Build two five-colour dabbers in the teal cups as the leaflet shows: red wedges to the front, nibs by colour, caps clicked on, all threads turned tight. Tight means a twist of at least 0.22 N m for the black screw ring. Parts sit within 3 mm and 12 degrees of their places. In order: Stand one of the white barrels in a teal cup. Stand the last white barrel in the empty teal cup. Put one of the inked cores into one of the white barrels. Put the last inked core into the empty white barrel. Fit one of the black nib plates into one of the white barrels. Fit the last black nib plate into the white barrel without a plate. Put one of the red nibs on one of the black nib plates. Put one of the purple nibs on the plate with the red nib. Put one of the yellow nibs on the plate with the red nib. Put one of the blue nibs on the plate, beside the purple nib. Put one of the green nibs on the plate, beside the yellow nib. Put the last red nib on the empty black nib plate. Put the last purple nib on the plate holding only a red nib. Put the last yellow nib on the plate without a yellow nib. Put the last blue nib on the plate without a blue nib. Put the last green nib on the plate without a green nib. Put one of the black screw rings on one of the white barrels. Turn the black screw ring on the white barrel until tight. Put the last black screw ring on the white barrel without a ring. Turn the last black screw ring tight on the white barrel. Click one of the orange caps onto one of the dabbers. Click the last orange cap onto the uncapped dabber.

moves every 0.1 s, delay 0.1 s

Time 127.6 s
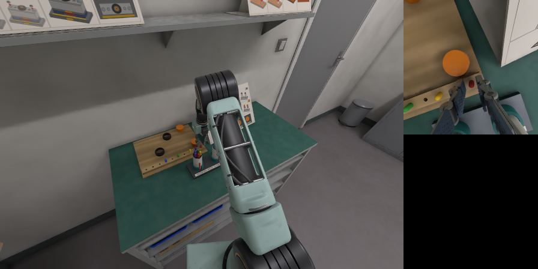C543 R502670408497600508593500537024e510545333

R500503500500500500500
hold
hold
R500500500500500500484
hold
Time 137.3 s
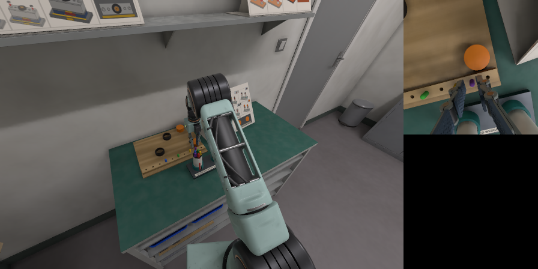C543 R493667405500600501589500547024e506547333

R500511500
hold
hold
hold
R501500500500500500484
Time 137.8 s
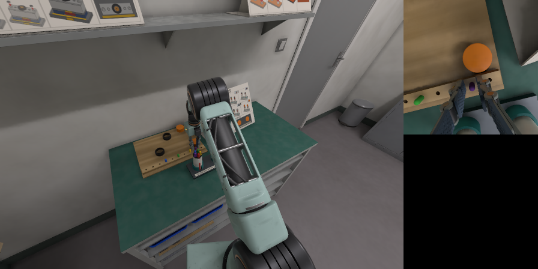C543 R493672404500600500589500547024e506550334

hold
hold
hold
hold
hold
R500495500500500500497
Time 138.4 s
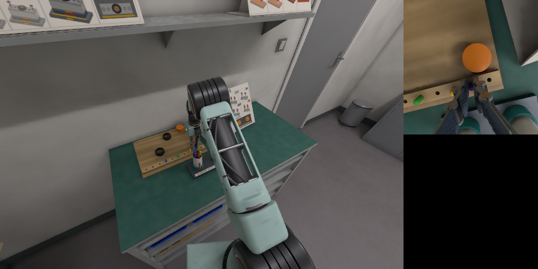C543 R493672404500600500589500547011e506550334

R500485500500500500497
R503476498500498500497
R509470494500495500497
R519467487500490500497
R529462481500485500497
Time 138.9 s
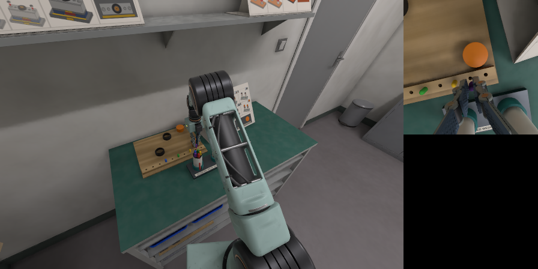C543 R495663403500600501587500550011e508543331

R536461477499482500504e522464476
R538463476499481499500
R536470477499482499500
R531478480499484499500
R525488485499488500500
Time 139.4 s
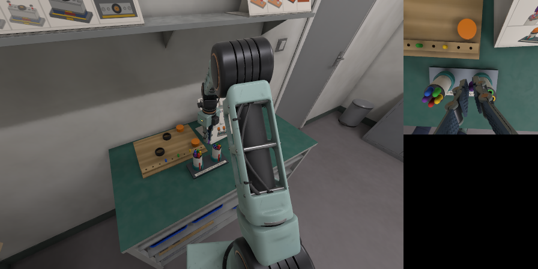C543 R513644392500600501567499574011e520524318

R516498490499492500500
R509503494499495500500
hold
hold
hold
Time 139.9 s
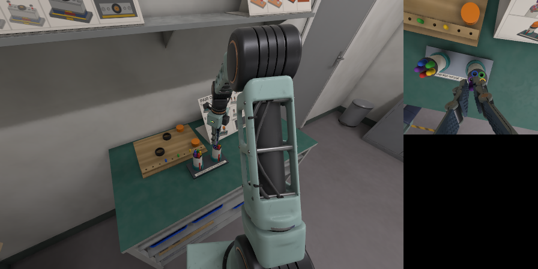C543 R521641386499600500556501583011e525521314

R500502500
R500504500500500499500
R500506501
R499506501
R500506501
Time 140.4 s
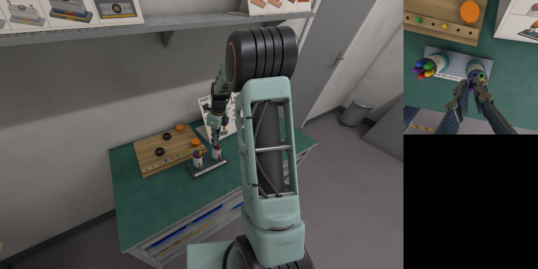C543 R521643387500600500556500583011e524521315

R500506500
R500506500
R500505500
R500505500
R500506500
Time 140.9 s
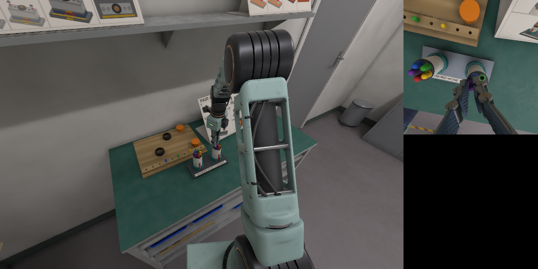C543 R520646387500600500556500583011e524522317

R500506500
R500506500
R500506500
R500504500
R500500500
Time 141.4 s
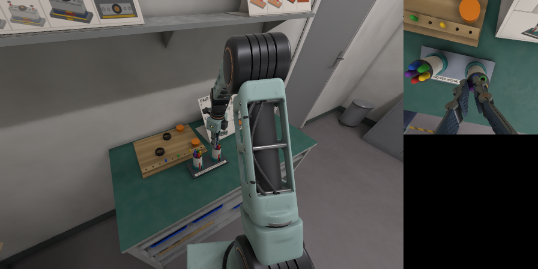C543 R520648387500600500556500583011e524524318

hold
hold
hold
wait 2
R500493500
R500486500
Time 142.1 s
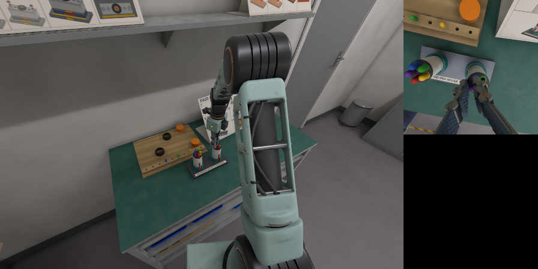C543 R520648386500600500556500583011e524523318

R500484500
R500487500
R501493500
hold
hold
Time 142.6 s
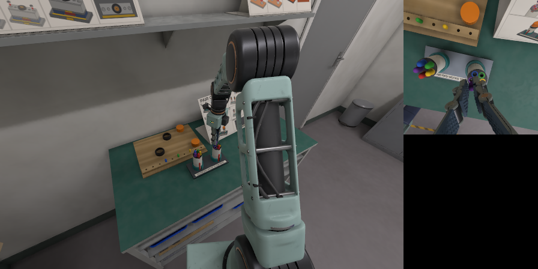C543 R521642387500600500556500583011e524521315

hold
hold
R499502500
R499505501500500501500
R499506501
R500506501
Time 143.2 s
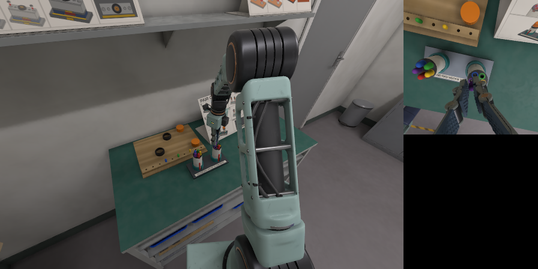C543 R520643387500600500556500583011e524521315

R499505500
R499505499
R500506499
R500506500
R500506501
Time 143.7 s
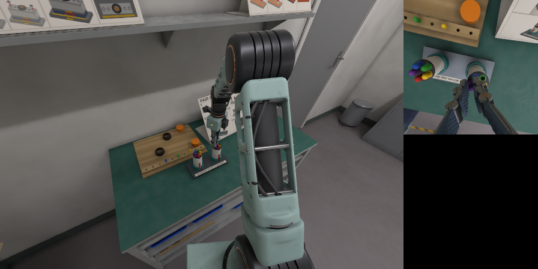C543 R520646387499600500556501583011e524522317

R500506501
R500506500
R500505500
R500500500
hold
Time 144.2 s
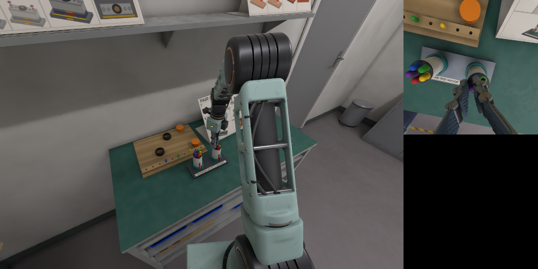C543 R520648387499600500556501583011e524524318

hold
hold
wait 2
R500493500
R500486500
R500484500
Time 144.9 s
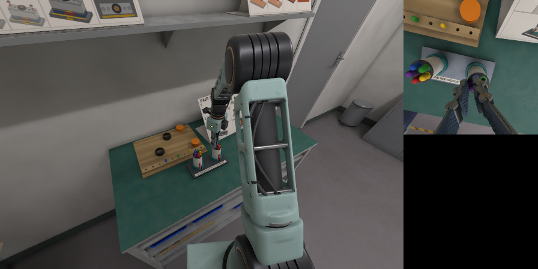C543 R520647387499600500556501583011e525523317

R500487500
R500493500
hold
hold
hold
R500502500
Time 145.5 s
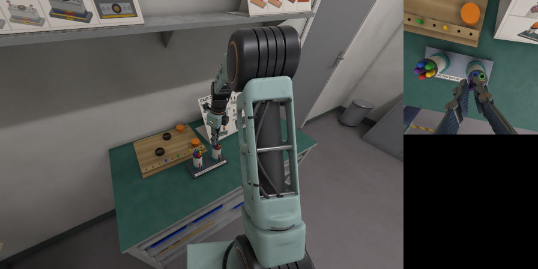C543 R520642387499600500556501583011e525521315

R500505500
R500506501
R500506501
R500505500
R500505500
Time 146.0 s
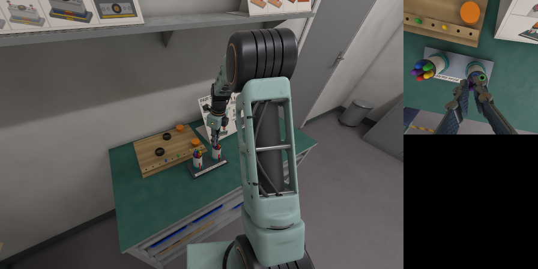C543 R520644387499600500556501583011e525522316

R500506500
R500506500
R500506500
R500506500
R500506500
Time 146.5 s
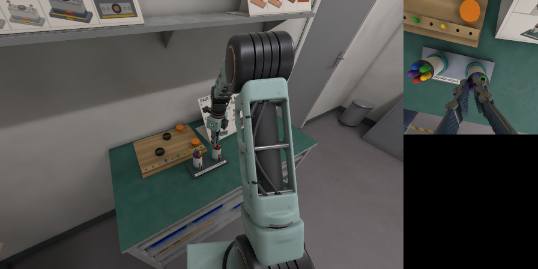C543 R520647387499600500556501583011e525523318

R500505500
R500500500
hold
hold
hold
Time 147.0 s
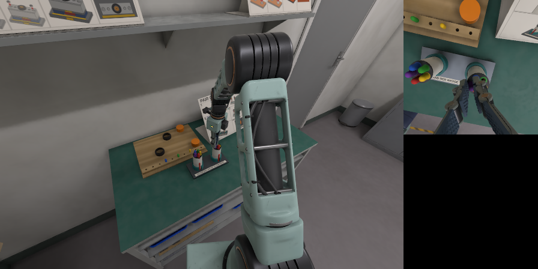C543 R520648387499600500556501583011e525523318

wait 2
R500500500500500500510
R500500500500500501506
hold
R500500500500500500500
R500498500
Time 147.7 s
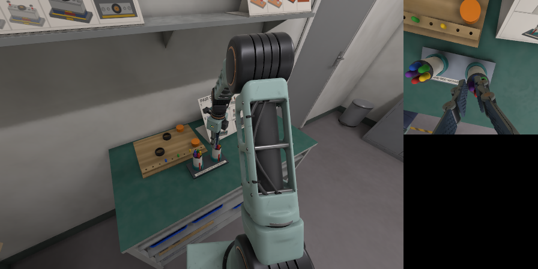C543 R520648387499600500556501583017e525523318

R500490500
R500482500
R497483501500501500500
R492489503500504500507
R481499508499509500500
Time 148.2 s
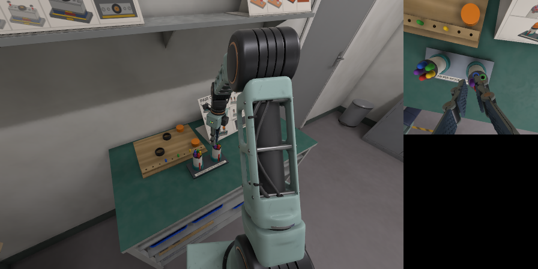C543 R519642387499600500557501582017e525521316

R470507511499514500500
R459517515500519500500
R452523518500523500500
R451528518500524500500
R455530517500522500500
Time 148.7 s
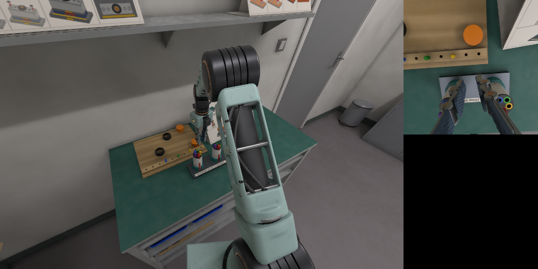C543 R499649395499600499581501559024e515529322

R465530513500517500500
R474529509501512500500
R486524506501507500500
R493517503
R498508501501501501500
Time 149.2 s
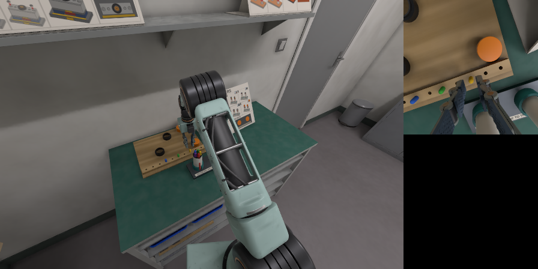C543 R485664400500600499593500538024e502544329

hold
hold
hold
R501508500
R501516500500500499500
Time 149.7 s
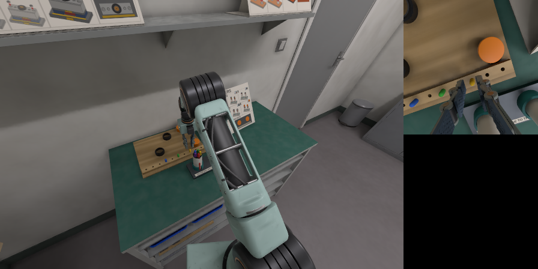C543 R485665400499600500593501537024e502545330

R501518500
R500514500
R500508499
hold
R500500500
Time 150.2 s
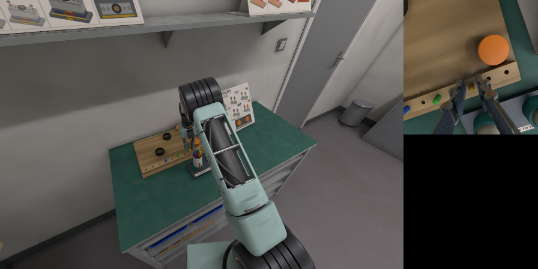C543 R485673400500600500593500537024e501549332

hold
R500500501500500500484
hold
hold
hold
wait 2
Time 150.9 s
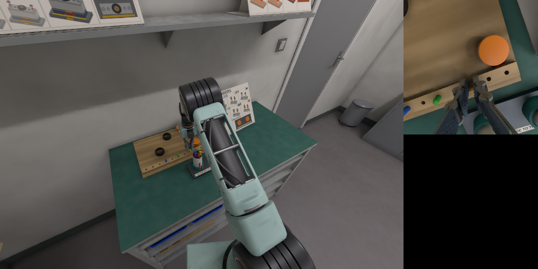C543 R485672400500600500593500537011e501549332

R500498500500500500496
R500490500
R502481500
R508474503500502500500
R516471507499505500500
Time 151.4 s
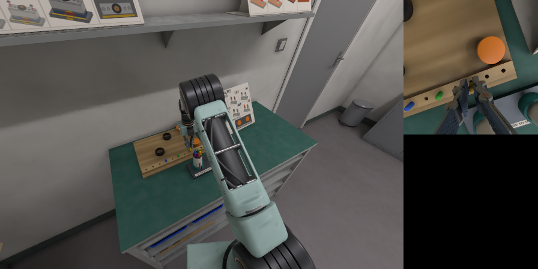C543 R486667400500600500593500537011e502546331

R529468512499509500500
R541468513500513500500
R549469508500516500500e518484495
R552472499500518500500e518481491
R549477488500518500500e517477486
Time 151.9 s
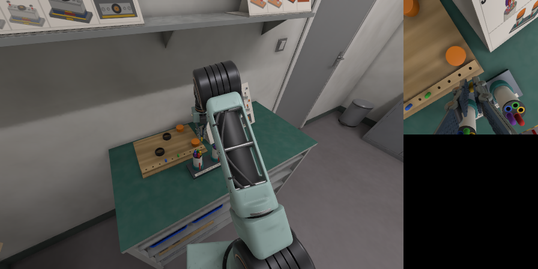C543 R505650405500600500599500515011e510538328

R546480479499517500500
R537485475499514500500
R527491475499512500500
R518497480499508499500
R512500486499505499500
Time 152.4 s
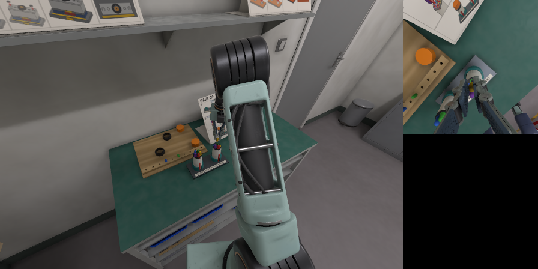C543 R526642393499600500599501488011e518526319

R506501493
hold
hold
hold
R500502500501500500500
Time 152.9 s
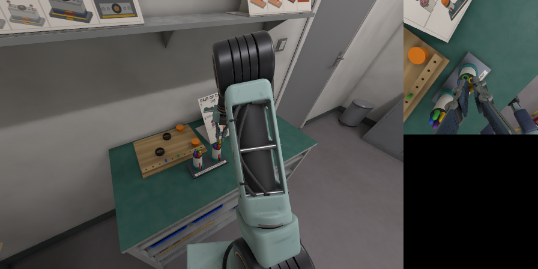C543 R528642391500600500599500485011e519524317

R500504500502500501500
R500505499
R501505500501500501500
R500506500
R499506500
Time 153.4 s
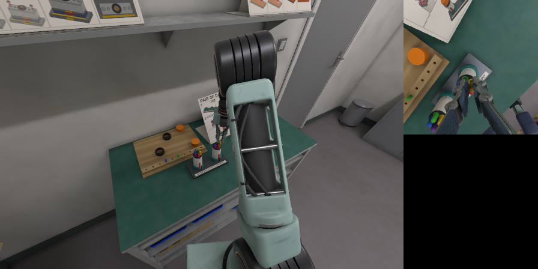C543 R528644391499600502599501485011e519524317

R499506500
R500506500
R500506500
R500506500
R500506500
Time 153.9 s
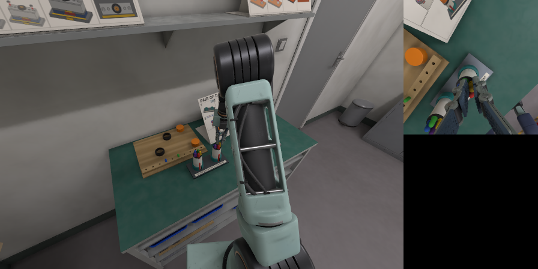C543 R528648391499600502599502485011e519525319

R500505500
hold
R500500500
hold
hold
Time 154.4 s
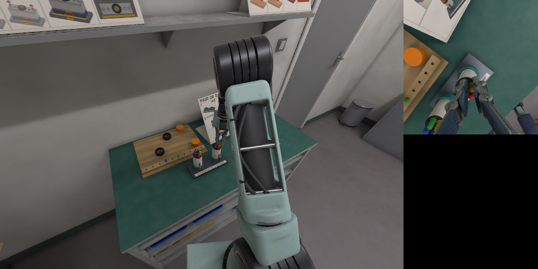C543 R528649390499600502599502485011e519526319

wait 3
R500500500500500500510
R500500500500500500506
hold
hold
R500497500
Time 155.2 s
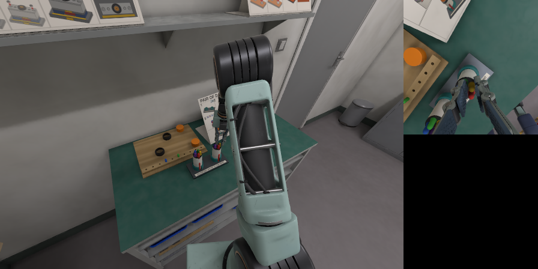C543 R528649390499600502599502485017e519526319

R500489500
R500482500
R497482499
R491487499500498500500
R479494498500494500500
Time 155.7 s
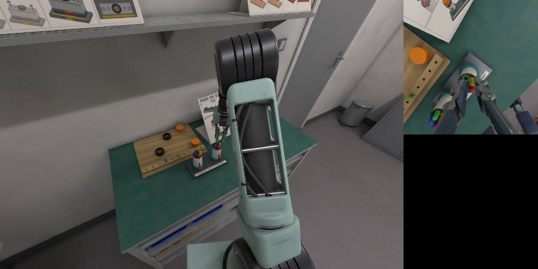C543 R527642390499600502599502485017e519523317

R466500496500491500507
R454506494500487499500
R448510494500485499500
R444513494499485500500
R443515494499485500500
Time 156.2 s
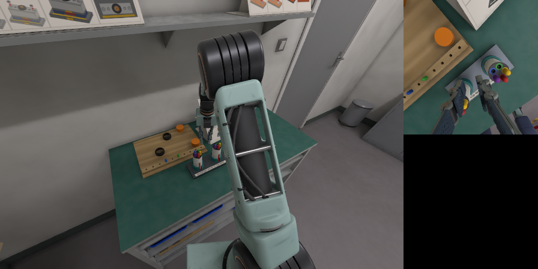C543 R505644388499600502600501507024e513523315

R443516493500484500500
R443517493500484500500
R445517494500485500500
R444519493500485500500
R447520494501485500500
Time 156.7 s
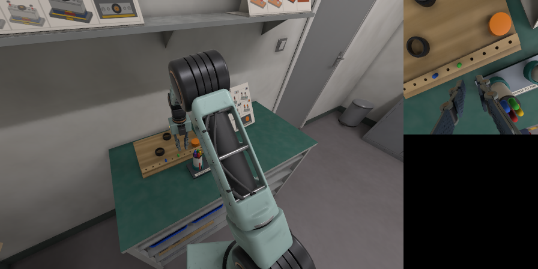C543 R475653385500600500594500535024e500531317

R452520494501487500500
R460518495500489500500
R470516497500492501500e482517502
R480514498500494501500e487513501
R489511499e494508502
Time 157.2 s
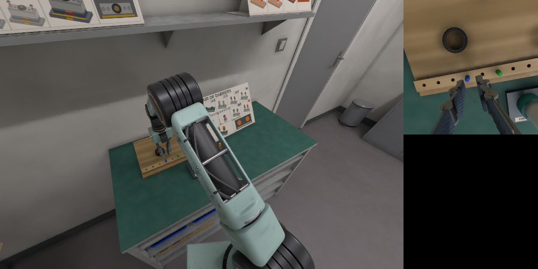C543 R453663382500600500584500554024e488541319

R496506500
hold
R500500500
hold
R500502500501499500500
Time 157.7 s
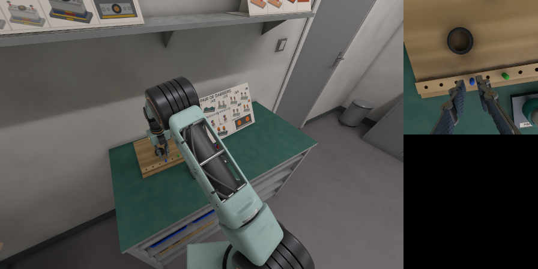C543 R451665382500600500583500555024e487544320

R501509500
R501516500500499500500
R501517500
R500513501
R500506500
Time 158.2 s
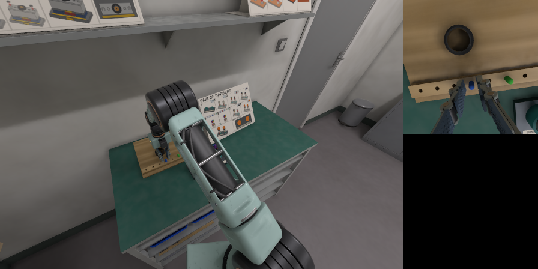C543 R451671382500600500583500556024e486547321

hold
hold
R500500500500500500484
hold
hold
hold
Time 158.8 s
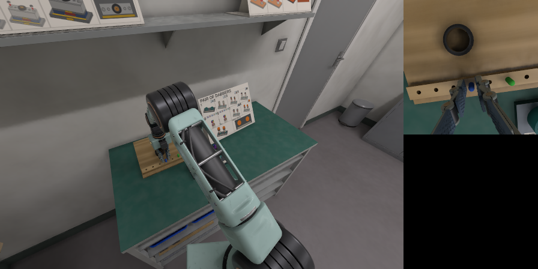C543 R451673382500600500583500556016e486548322

hold
hold
R500497500500500500496
R500489500
R502482500
R507479500
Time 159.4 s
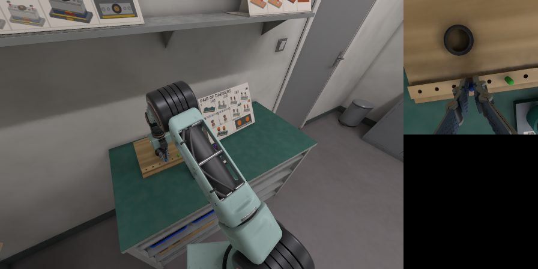C543 R451671382500600501583500556011e486546321

R516478502500501500500
R529476504500502500500
R540474506500503500500
R548474507499503500500
R553474507499503500500
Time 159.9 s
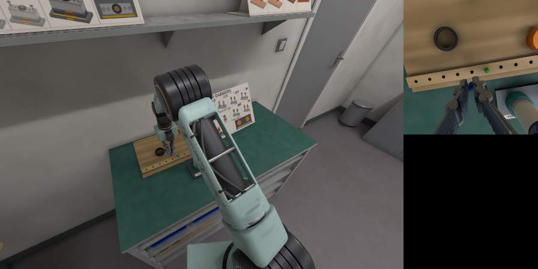C543 R463658384499600501584500554011e494536318

R555475508499503499500
R555477508500503499500
R555479508500503499500
R555481507499503500500
R555484508499503500500
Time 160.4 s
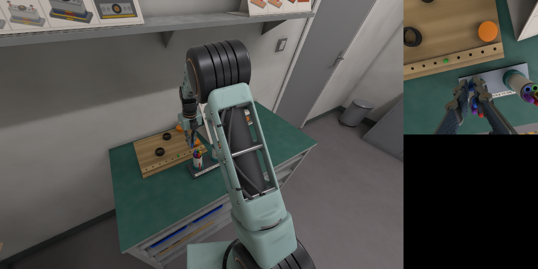C543 R492645388500600501587500549011e510525316

R552488508500503500500
R544494506500503499500
R535500505500502499500
R522506504
R511509502
